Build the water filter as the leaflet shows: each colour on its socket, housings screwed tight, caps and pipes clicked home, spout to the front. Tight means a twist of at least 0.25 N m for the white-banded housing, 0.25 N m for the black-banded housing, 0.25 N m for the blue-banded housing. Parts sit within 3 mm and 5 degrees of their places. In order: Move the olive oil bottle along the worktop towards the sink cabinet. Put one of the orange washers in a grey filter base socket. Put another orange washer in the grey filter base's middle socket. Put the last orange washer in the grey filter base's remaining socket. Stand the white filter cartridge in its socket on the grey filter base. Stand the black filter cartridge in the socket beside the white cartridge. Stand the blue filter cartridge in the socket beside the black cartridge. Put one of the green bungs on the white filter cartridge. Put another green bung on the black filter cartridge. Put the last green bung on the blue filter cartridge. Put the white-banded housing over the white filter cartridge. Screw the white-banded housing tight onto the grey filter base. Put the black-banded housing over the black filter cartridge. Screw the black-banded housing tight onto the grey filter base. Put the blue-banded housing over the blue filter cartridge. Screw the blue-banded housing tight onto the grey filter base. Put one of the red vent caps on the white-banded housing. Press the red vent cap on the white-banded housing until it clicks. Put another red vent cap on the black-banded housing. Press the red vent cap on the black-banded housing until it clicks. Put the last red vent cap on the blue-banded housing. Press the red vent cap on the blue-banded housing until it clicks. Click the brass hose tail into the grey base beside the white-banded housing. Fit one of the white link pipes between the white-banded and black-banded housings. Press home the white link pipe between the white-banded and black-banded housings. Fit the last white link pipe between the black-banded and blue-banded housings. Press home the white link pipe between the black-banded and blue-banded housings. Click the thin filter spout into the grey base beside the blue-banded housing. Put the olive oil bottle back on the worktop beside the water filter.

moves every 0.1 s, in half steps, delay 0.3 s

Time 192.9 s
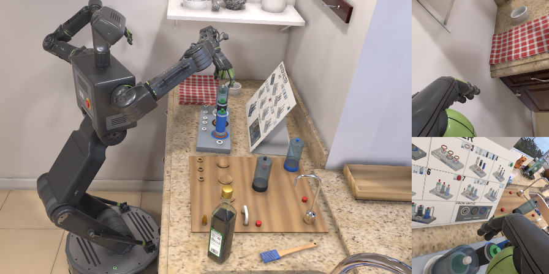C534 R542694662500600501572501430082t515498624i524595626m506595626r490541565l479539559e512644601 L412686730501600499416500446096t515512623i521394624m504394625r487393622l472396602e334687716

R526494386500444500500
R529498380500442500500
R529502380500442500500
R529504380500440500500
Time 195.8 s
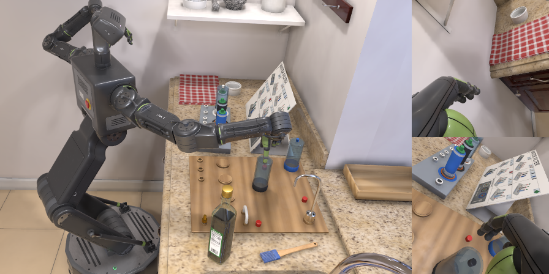C534 R575703536500600502511498599082t515498624i524595626m506595626r490540566l479539559e505673512 L412686729501600499416500446096t515512623i521394624m504394625r487393622l472396602e333687716

hold
R502516500t500505500i500496500m500495500
R504534498498498500500
R504542498i500496500
R504542500t500504500i500496500m500495500
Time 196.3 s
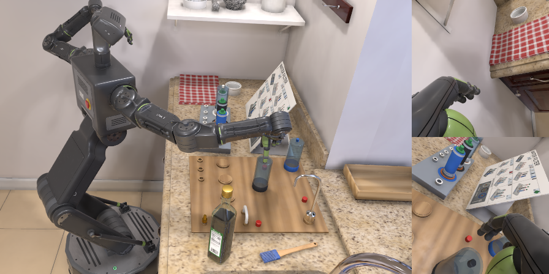C534 R575703536501600502511498599081t515499624i524595626m506595626r490540566l479539559e505673512 L412686729501600499416500446096t515512623i521394624m504394625r487393622l472396602e333687716

R502538500t500504500i500496500m500495500
R500530500t500504500i500496500m500495500
R498516500500500500500t500504500i500496500m500495500
R498504502t500504500i500496500m500495500
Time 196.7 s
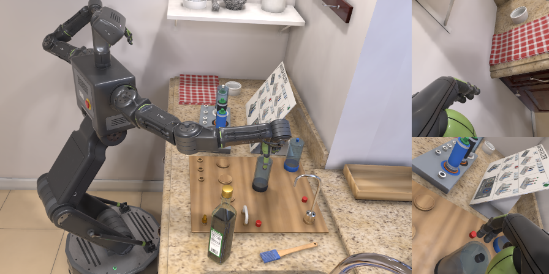C534 R576713536500600501510499599069t515505625i524589626m506588626r490540566l479539559e505676512 L412686729501600499416500446096t515512623i521394624m504394625r487393622l472396602e333687716

Rt500504500i500496500m500495500
Rt500504500i500496500m500495500
Rt500504500i500495500m500499500
Rt500499500i500495500
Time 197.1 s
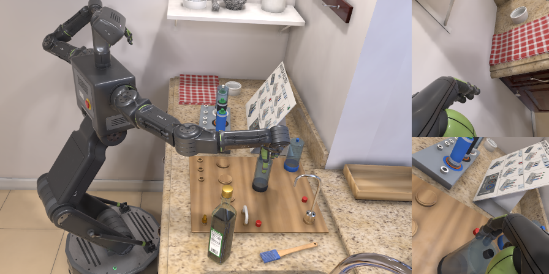C534 R576716536500600501510499599059t515509625i524584626m506583626r490540566l479539559e505676511 L412686729501600499416500446096t515512623i521394624m504394625r487393622l472396602e333687716

Ri500499500
Rt501513499i499495499m500492498r500500499l500500499
Rt502528495i499489498m500486496r500500497l500500497
Rt503537491i498482497m499482495
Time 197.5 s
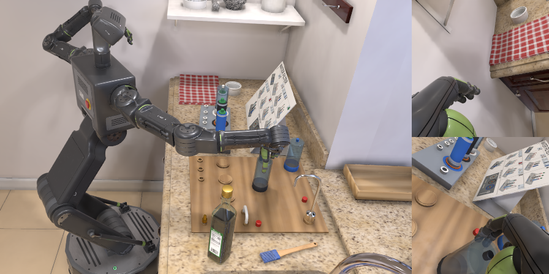C534 R576716536500600501510499599056t515510625i524580626m506581626r490540566l479539559e504676511 L412686729501600499416500446096t515512623i521394624m504394625r487393622l472396602e333687716

R500496502r500500497l501501497
R499484506t502536491i498480497m500480495r500500497l501501498
R498472514500498500500i499480496l501501498
R498464536500494500500r500500497l500500498
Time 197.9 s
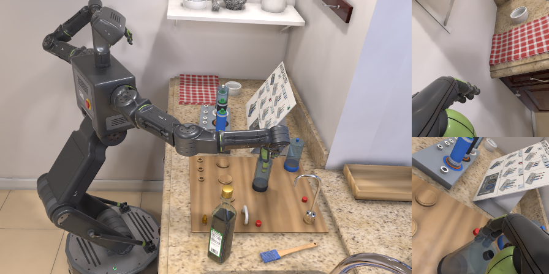C534 R577716536500600501510499599051t516513624i523579625m506580625r490540563l479540556e504676511 L412686729501600499416500446096t515512623i521394624m504394625r487393622l472396602e333687716

R500458558500492500500
R497450580500490500500t502537490i498482496r500501497l500500498
R494446596500486500500e521470526
R489442603500486500500e519468528
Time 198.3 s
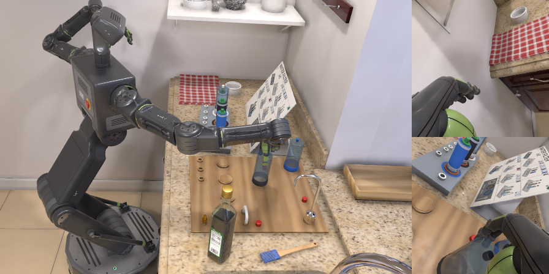C534 R576709543500600501507499600051t515513625i525578625m507579625r490540559l479540554e506674513 L412686729501600500416500446096t515512623i521394624m504394625r487393622l472396602e333687716

R485442605500486500500r500501498l500501499e521468532
R481444603500486500500
R477444602500486500500
R473444602502486500500t503537490r499501499l500501499
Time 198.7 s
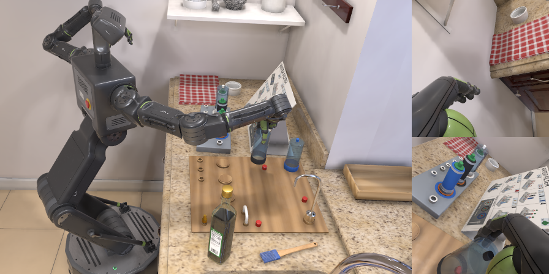C534 R574697565500600501496499600051t515513625i525578625m507579625r490541557l479541552e511668519 L412686729501600499416500446096t515512623i521394624m504394625r487393622l472396602e333687716

R469446603502486500500
R467446601500486500500e517462548
R463448601500486500500e516458552
R459448600500486500500e514464554
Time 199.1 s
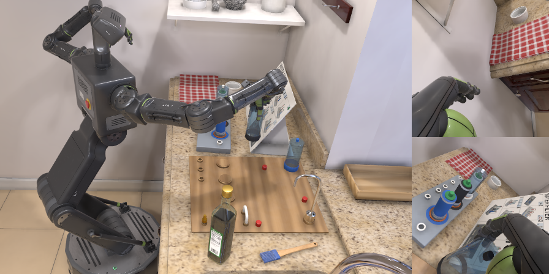C534 R569686587500600501485499599051t515513624i525578625m507579625r490542556l478542551e515662528 L412686729501600499416500446096t515512623i521394624m504394625r487393622l472396602e333687716

R455452600502486500500e512468554
R453458600502486500500e508468555
R447462597500486500500e508470559
R443470594500486500500e506474557
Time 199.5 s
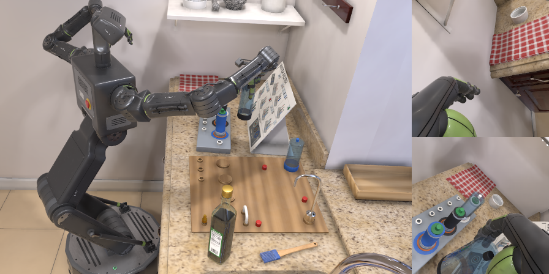C534 R560675609500600500475500597051t515513624i525578625m507579625r490542556l478542551e518653540 L412686729501600499416500446096t515512623i521394624m504394625r487393622l472396602e333687716

R442478592502486500500e504478553
R445494577502488500500t504537490i497482496r500501500e504486541
R456508556502492500500e505496529
R470520533500494500500e504504515
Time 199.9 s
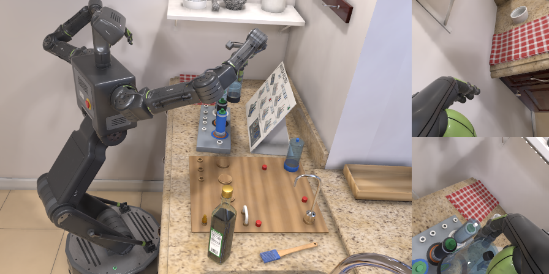C534 R548669631500600500464500593051t515513624i525578625m507579625r490542556l478542551e520647553 L412686729501600499416500446096t515512623i521394624m504394625r487393622l472396602e333687716

R482524514500494500500e504508504
R492516503
hold
hold
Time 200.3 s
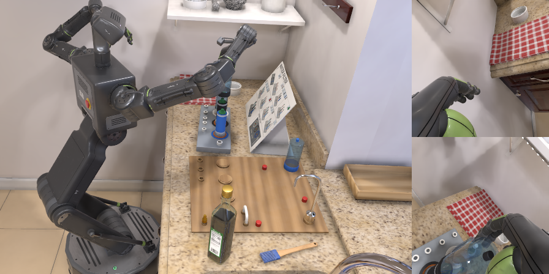C534 R541673640500600500459500591051t516513624i524578625m507579625r490543556l478542551e521647557 L412686730501600499416500446096t515512623i521394624m504394625r487393622l472396602e333687716

hold
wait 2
R499498494
hold
hold
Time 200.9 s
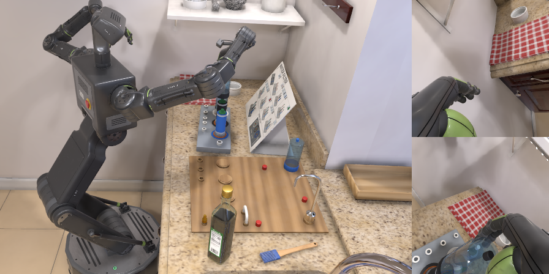C534 R541674640499600500459500591051t516513624i524578625m507579625r490543556l478542551e521648557 L412686729501600499416500446096t515512623i521394624m504394625r487393622l472396602e333687716

hold
R500510498
R502526498498502498500
R502544498
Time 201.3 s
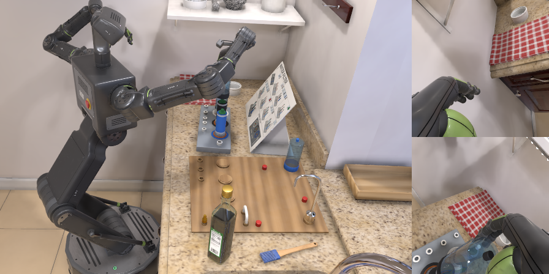C534 R541674640499600500459500591051t516513624i524578625m507579625r490543556l478542551e521648556 L412686729501600499416500446096t515512623i521394624m504394625r487393622l472396602e333687716

R500558498
R500564498e508526485
R498564498e505520487
R498564496e505522487
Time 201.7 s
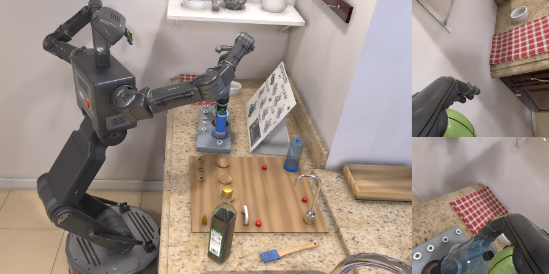C534 R541683640500600499460501591051t516513624i524578625m507579625r490543556l478542551e522652554 L412686729501600499416500446096t515512623i521394624m504394625r487393622l472396602e333687716

R498562498e507526491
R498554498e505522492
R500542498e503516494
R500522498
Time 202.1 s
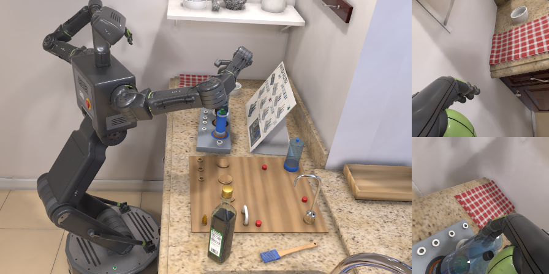C534 R541698640500600499460501592051t516513624i524578625m507579625r490543556l478542551e524657552 L412686729501600499416500446096t515512623i521394624m504394625r487393622l472396602e333687716

hold
hold
hold
hold
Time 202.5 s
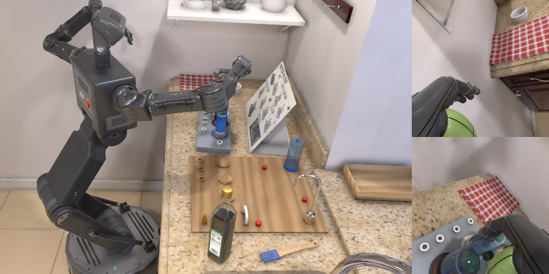C534 R541704640500600499460501592051t516513624i524578625m507579625r490543556l478542551e524659551 L412686729501600499416500446096t515512623i521394624m504394625r487393622l472396602e333687716

R498498498
R498502498502498498500
R498506498
R498508496
R498508496
R498508498
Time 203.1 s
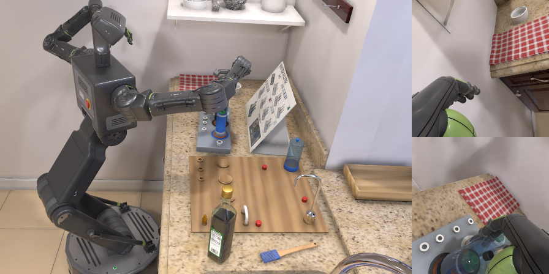C534 R541705640501600500459500591051t516513624i524578625m507579625r490543556l478542551e524660551 L412686729501600499416500446096t515512623i521394624m504394625r487393622l472396602e333687716

R498508498t502537490i499482496m499481494
R498504498
R498498498
hold
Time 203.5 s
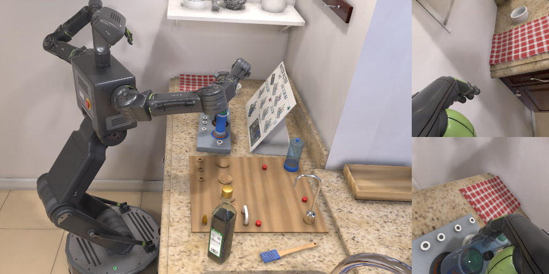C534 R541707640501600500459500591051t516513624i524578625m507579625r490543556l478542551e524661551 L412686729501600499416500446096t515512623i521394624m504394625r487393622l472396602e333687716

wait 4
R500498498502502502500
R502498498502508502500t501533492i498485497m499483495
R502498498502528502500t501530493i498486498m499485496
R500498498502552500500t501528494i498487498m499486496
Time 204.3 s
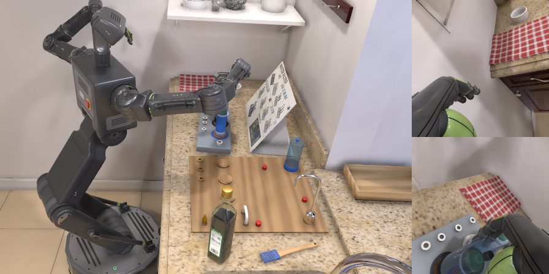C534 R541707640500600500460500591051t515513624i525578625m506579625r490543556l478542551e524661551 L412686729501600499416500446096t515512623i521394624m504394625r487393622l472396602e333687716

R500498498500570500500t501526495i499488498m500487497e478466463
R500498498500580500500t501525495
R500498498502582500500t501524496i499489498m500487497e469438487
R500498498502578500500t501523496
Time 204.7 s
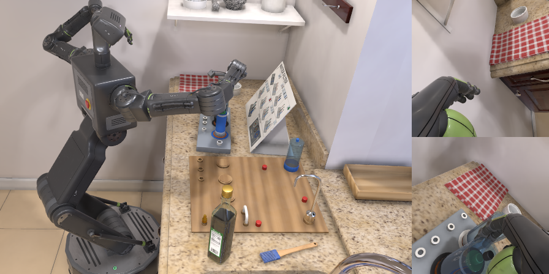C534 R541707640500600500486500599051t515513624i524578625m506579625r490543556l478542551e523660547 L412686729501600499416500446096t515512623i521394624m504394625r487393622l472396602e333687716

R500496496500574500500m499488497
R500498496500574500500e490468521
R500498498500578500500e507496525
R500496496500584500500t501521497m500487497e516504540
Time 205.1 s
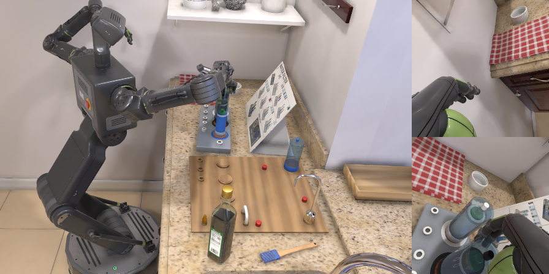C534 R541707640500600501549500587051t515513624i525578625m506580626r490543556l478542551e516644545 L412686729501600499416500446096t515512623i521394624m504394625r487393622l472396602e334687716

R500496496500592500500
R500496498500598500500
R498496498500602500500e490464595
R498494496500604500500
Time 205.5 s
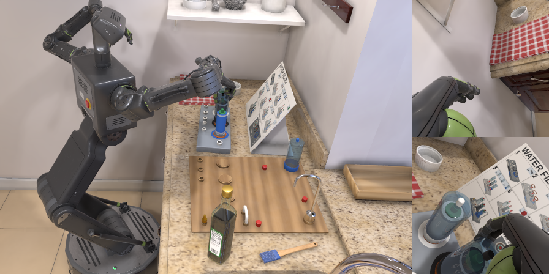C534 R541708640500600501591500541052t515513624i525578625m507580626r490543556l478542551e517642554 L412686729501600499416500446096t515512623i521394624m504394625r487393622l472396602e333687716

R498494496500604500500e485482599
R498494496500602500500
R498494496500602500500e489506587
R498494498500596500500
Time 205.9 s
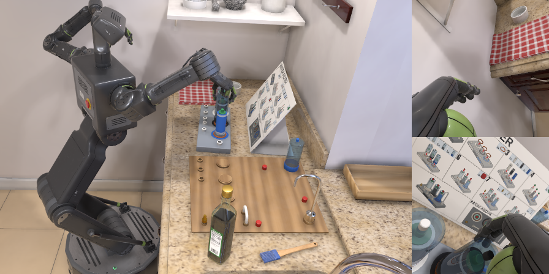C534 R542708640499600501594501466052t514512624i525578625m507579626r490543556l478542551e515637575 L412686730501600499416500446096t515512623i521394624m504394625r487393622l472396602e333687716

R496494498500580500500t503522497
R496494498500558500500
R496494498500530500500i498489499
hold
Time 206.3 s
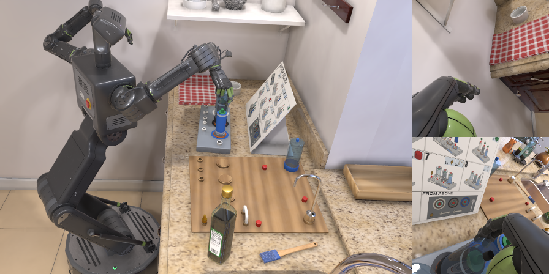C534 R542708640499600501549501413051t515513624i525578625m507580626r490543556l478542551e514640590 L412686729501600499416500446096t515512623i521394624m504394625r487393622l472396602e333687716

hold
R498496498500500500500t500521497
hold
hold
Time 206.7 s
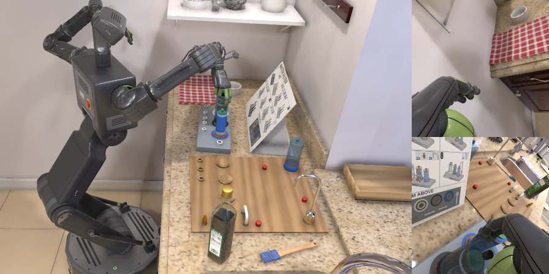C534 R541708640499600501536501407052t517513624i524579626m506580626r490543556l478542551e514641593 L412686729501600499416500446096t515512623i521394624m504394625r487393622l472396602e333687716

hold
Rt500516498i499491499m500490498
R498494498t500505500i500497500m500497500
R498494500502500500500t500499500i500501500m500501500
R498494500502496500500t500497500i500503500m500503500
R498496498500474500500t500495500i500504500m500504500
R500498496500446500500t499494500i499506500m500506499r500498504l501498502
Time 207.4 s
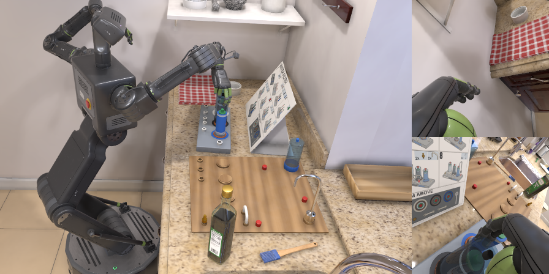C534 R541708640499600500536501407053t516512625i525580626m507581626r490543556l478542551e514641593 L412686729501600499416500446096t515512623i521394624m504394625r487393622l472396602e333687716

R502500496502420500500m500504499r500499503l500499503
R500500496502402500500m500502499r500498507l501498506e504480430
R498498496502396500500t499500500i500500499r500500504l500499503
R498498496502396500500m500499500r500500504l501498503
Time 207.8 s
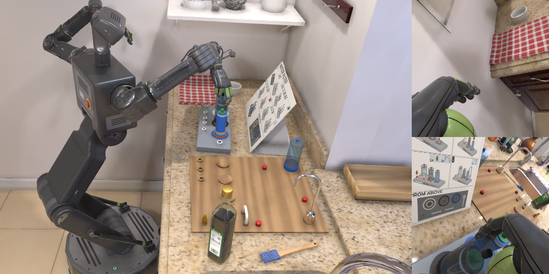C534 R541707640499600500560501420065t516507625i524586626m507587626r490542558l478541552e515639586 L412686730501600499416500446096t515512623i521394624m504394625r487393622l472396602e333687716

R500498498502394500500r500500502l501499503e513512403
R500500498500396498500r500500502
R498500498500396498500r500500502
R498500498500398500500e508546408
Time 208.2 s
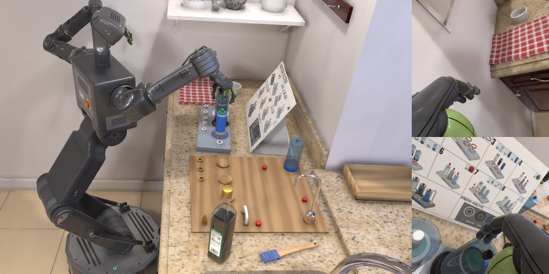C534 R541707640499600501599501486066t515506625i524587625m507587625r490541563l479539557e517639566 L412686729501600499416500446096t515512623i521394624m504394625r487393622l472396602e334687716

R500498496502406500500r500499501l500500501
R500500496502414502500
R502500498502418502500
R502500500500420500500e515558477
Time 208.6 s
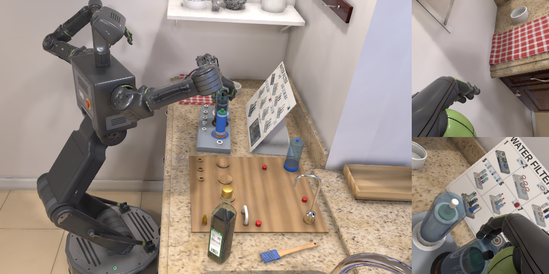C534 R541707640500600500580500560066t515506625i524587625m507587625r490541565l479539559e518648547 L412686729501600499416500446096t515512623i521394624m504394625r487393622l472396602e333687716

R502500498500420500500e523574492
R500500498500414500500e527584509
R500500496502410500500e527578529
R500502498500406500500
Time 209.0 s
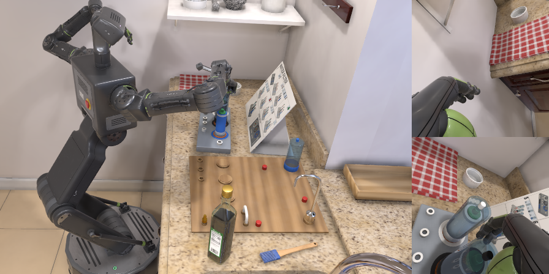C534 R541707640500600500531500595066t515506625i524587625m507587625r490540566l479539560e522661542 L412686729501600499416500446096t515512623i521394624m504394625r487393622l472396602e333687716

R500498498500400498500
R498498500502404498500
R498498500502420500500
R498498498500446500500
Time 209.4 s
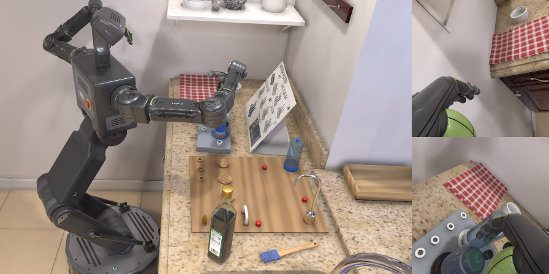C534 R541707640499600500463500593066t515506625i524587625m507587625r490540566l479539560e527673552 L412686729501600499416500446096t515512623i521394624m504394625r487393622l472396602e333687716

R498498498500476500500
hold
hold
R500498496
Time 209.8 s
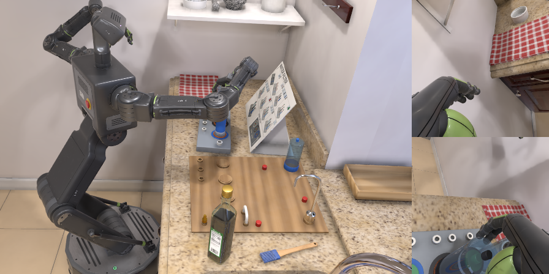C534 R541707640499600501422499563066t515506625i524587625m507587625r490540566l479539560e529674563 L412686730501600499416500446096t515512623i521394624m504394625r487393622l472396602e333687716

hold
hold
R500498498
R500498496
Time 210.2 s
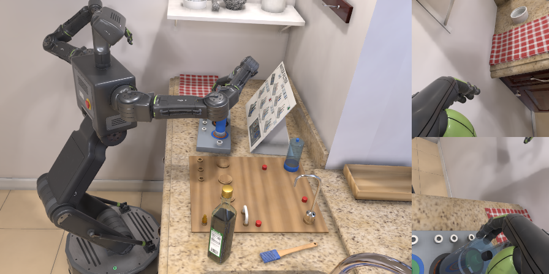C534 R541707640499600501422499563066t515506625i524587625m507587625r490540566l479539560e529674563 L412686729501600499416500446096t515512623i521394624m504394625r487393622l472396602e333687716

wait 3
R500498496498502498500t500504500i500494501m500495500
hold
R498498496500504498500i500494500m500495500
R498498496500508500500t500504500i500495500m500495500
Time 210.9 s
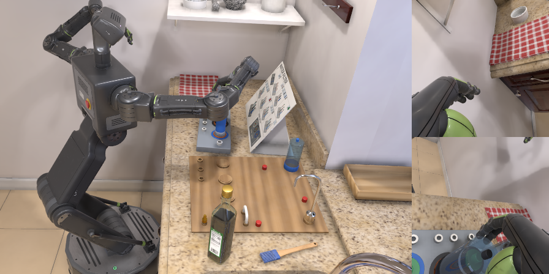C534 R541707640499600501422499563065t515506625i524587625m507587625r490540566l479539560e529674563 L412686729501600499416500446096t515512623i521394624m504394625r487393622l472396602e333687716

R500498496500530500500i500500499m500495500
R500498496500554500500t500499500i500501500m499500500
R500498496502578498500t501506499i499496499m500497499r500500499l500501499e486488426
R500498496502596498500t501514498i499492499m500493498r500500497l501500498
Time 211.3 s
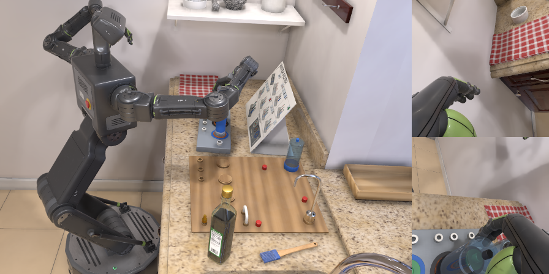C534 R541707640500600500426500568055t515511625i524581626m507581625r490540566l479539560e529674560 L412686730501600499416500446096t515512623i521394624m504394625r487393622l472396602e333687716

R498498496502596500500t501520497i499489499m500489497l501500497e479474433
R498498496502592500500i499489499r500500497l501500497
R498496498500588500500t502519498i499487499m499488498r500500497
R498496498500588500500r500500497l501500497e488466485
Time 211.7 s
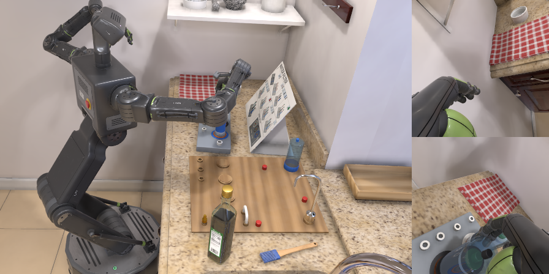C534 R542708640500600500479500598053t515513624i524581625m506581625r490540564l479539558e525671546 L412686729501600499416500446096t515512623i521394624m504394625r487393622l472396602e333687716

R498496498502590498500m500488498r500500497
R498496498500590498500t503520497l500500498
R498496498500592500500r500501497l500501498
R498496498500596500500e505458563
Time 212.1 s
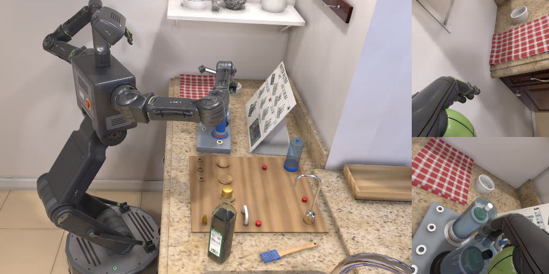C534 R542708640500600500544500590052t514513624i525580625m506580625r490540561l479539555e523664542 L412686729501600499416500446096t515512623i521394624m504394625r487393622l472396602e334687716

R500496498500602498500
R498496498498606498500r499501499l500501499e504462595
R500494500498608500500e495458604
R500494500498606500500
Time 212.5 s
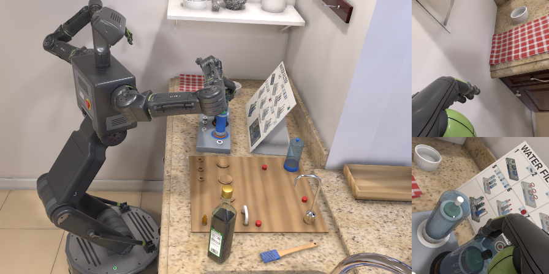C534 R542708640499600501592500540052t514513624i525579625m506579625r490541558l479540552e524656554 L412686729501600499416500446096t515512623i521394624m504394625r487393622l472396602e334687716

R500494498498606498500r500501499l500501499e481464601
R500494498498606498500e467452597
R500494498498604498500e464458591
R500494498500590500500t505521497i498490499r500501499e474482572
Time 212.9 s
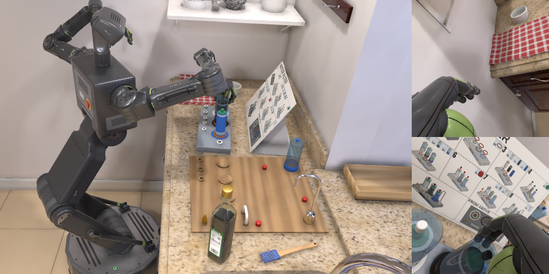C534 R541708640499600501593501462052t514512624i525579625m506579625r490541557l478541552e522649575 L412686729501600499416500446096t515512623i521394624m504394625r487393622l472396602e334687716

R500494498500572500500e478490554
R500492498500542500500
R500492498500516500500
hold
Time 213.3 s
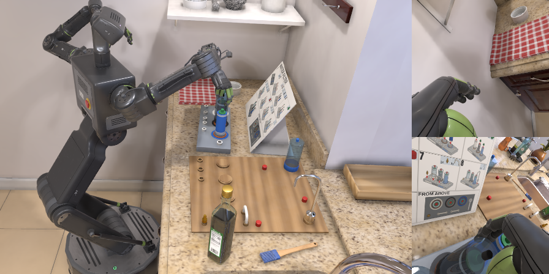C534 R541708640500600501546501411052t514512624i524579626m506579626r490543556l478542551e516644590 L412686730501600499416500446096t515512623i521394624m504394625r487393622l472396602e334687716

hold
R500498498
hold
hold
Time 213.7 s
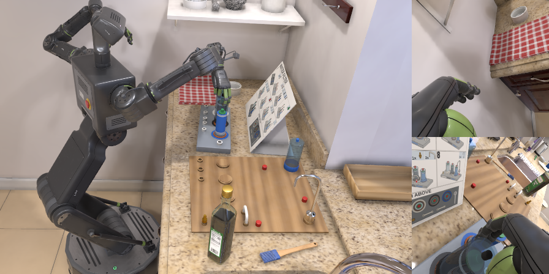C534 R541708640500600501534501406052t514512624i524579626m506579626r490543556l478542551e516644592 L412686729501600499416500446096t515512623i521394624m504394625r487393622l472396602e334687716

hold
R500498498
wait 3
R502496498t503516498i499492499m500493498
R502492498500502500500t501506500i500497500m500497500
Rt500499500i500501500m500501500
R502494498500498500500t500497500i500503500m500503500
R502494498500476500500t501495500i500505500m500505500
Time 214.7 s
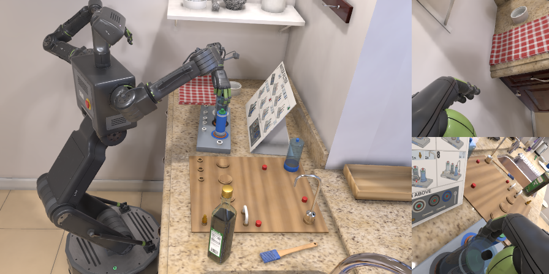C534 R541708640500600501534501406052t515512624i524579626m506579626r490543556l478542551e516644592 L412686729501600499416500446096t515512623i521394624m504394625r487393622l472396602e334687716

R500496498500448500500t501494500i500507500m500508500r500498504l500498504
R496498496500422500500t501497500m500505500r500499503l500499503
R496498496500404500500t501500500r500498506l501498506e503480434
R498498496500396500500t500501500
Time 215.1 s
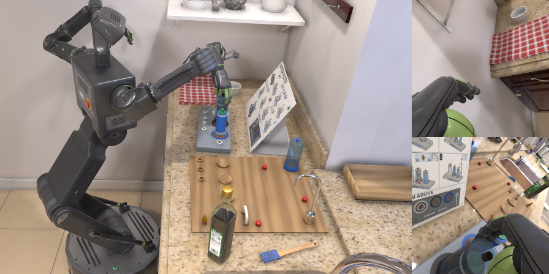C534 R542707640500600501545500411061t515507624i524583626m506583626r490543556l478542551e516642589 L412686730501600499416500446096t515512623i521394624m504394625r487393622l472396602e334687716

R498498498500396502500t500501500l500500503
R498500498500396502500r500500502l500500502e510510407
R500500498500396500500r500500502l500500502
R498500498500396500500r500500502
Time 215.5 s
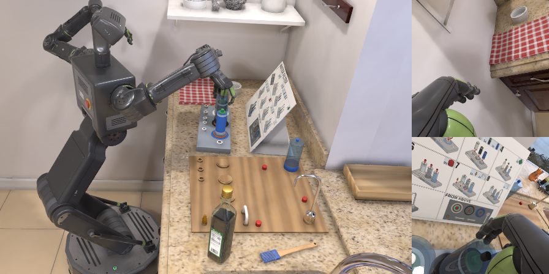C534 R542707640500600500593500463066t515506624i524587626m506587626r490540562l479539557e518641572 L412686729501600499416500446096t515512623i521394624m504394625r487393622l472396602e334687716

R498500496500398500500r500500502e504542408
R500500496500404500500r500500502
R500500496502410502500
R502500498502416502500
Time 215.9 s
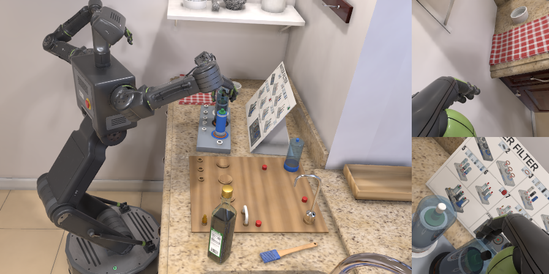C534 R541707640500600500592500540066t515506624i524587626m506587626r490540564l478539559e519647551 L412686729501600499416500446096t515512623i521394624m504394625r487393622l472396602e333687716

R502500498500418500500
R500500498500418500500e515552494
R500498498500414500500e523570509
R502500498500410500500e527582525
